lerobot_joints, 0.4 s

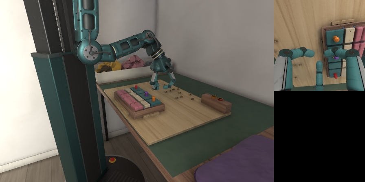R joints -59 -14 118 -27 -75 -137, 255 206 98, -1 0 -100, -96 -28 1, 30, tips 0 -24 136, 20 11 136, -20 12 137. Torso joints 765. Base. Camera 488 -470 374, -44 82 -37, 89 46 -2
{"j1.pos": -59.4, "j2.pos": -13.6, "j3.pos": 117.6, "j4.pos": -26.5, "j5.pos": -74.7, "j6.pos": -136.8, "grip.pos": 20, "thumb_x.pos": 0.0, "thumb_y.pos": -23.7, "thumb_z.pos": 136.3, "index_x.pos": 19.9, "index_y.pos": 11.5, "index_z.pos": 136.2, "middle_x.pos": -20.1, "middle_y.pos": 11.6, "middle_z.pos": 136.6, "t1.pos": 765.4, "forward.pos": 0.0, "left.pos": 0.0, "turn_left.pos": 0.0}

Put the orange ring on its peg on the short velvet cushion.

{"j1.pos": -45.4, "j2.pos": 4.1, "j3.pos": 99.6, "j4.pos": -17.2, "j5.pos": -67.6, "j6.pos": -153.4, "grip.pos": 20, "thumb_x.pos": 0.0, "thumb_y.pos": -23.8, "thumb_z.pos": 136.3, "index_x.pos": 20.0, "index_y.pos": 11.6, "index_z.pos": 136.4, "middle_x.pos": -20.4, "middle_y.pos": 11.6, "middle_z.pos": 136.8, "t1.pos": 765.5, "forward.pos": -0.1, "left.pos": 0.0, "turn_left.pos": 0.0}
